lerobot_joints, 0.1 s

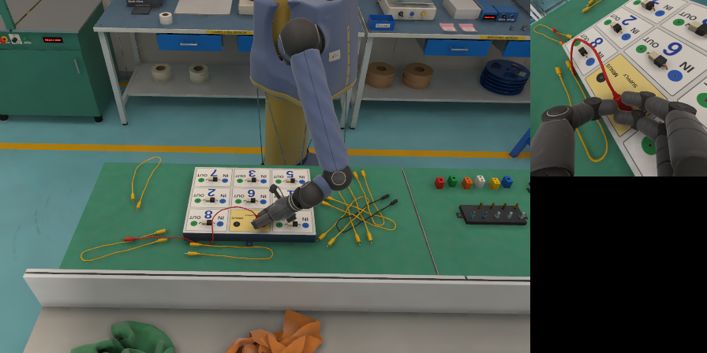R joints -45 140 -13 88 -70 34 8, 481 -858 67, -60 -26 -76, -11 96 -25, 0, tips 0 -12 159, 15 12 160, -15 3 156. Torso joints 554. Base. Camera 1166 -1551 1194, -50 53 -68, 71 70 2
{"j1.pos": -45.0, "j2.pos": 139.5, "j3.pos": -13.2, "j4.pos": 88.1, "j5.pos": -70.0, "j6.pos": 34.4, "j7.pos": 8.2, "grip.pos": 0, "thumb_x.pos": 0.0, "thumb_y.pos": -12.3, "thumb_z.pos": 158.9, "index_x.pos": 15.2, "index_y.pos": 12.4, "index_z.pos": 160.5, "middle_x.pos": -15.2, "middle_y.pos": 3.2, "middle_z.pos": 156.3, "t1.pos": 554.2, "forward.pos": 0.0, "left.pos": 0.0, "turn_left.pos": 0.0}

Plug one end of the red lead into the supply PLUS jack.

{"j1.pos": -45.1, "j2.pos": 139.8, "j3.pos": -13.0, "j4.pos": 88.0, "j5.pos": -70.1, "j6.pos": 34.6, "j7.pos": 8.2, "grip.pos": 0, "thumb_x.pos": 0.0, "thumb_y.pos": -8.9, "thumb_z.pos": 157.6, "index_x.pos": 15.2, "index_y.pos": 3.4, "index_z.pos": 154.5, "middle_x.pos": -15.2, "middle_y.pos": 5.5, "middle_z.pos": 157.8, "t1.pos": 554.1, "forward.pos": 0.0, "left.pos": 0.0, "turn_left.pos": 0.0}
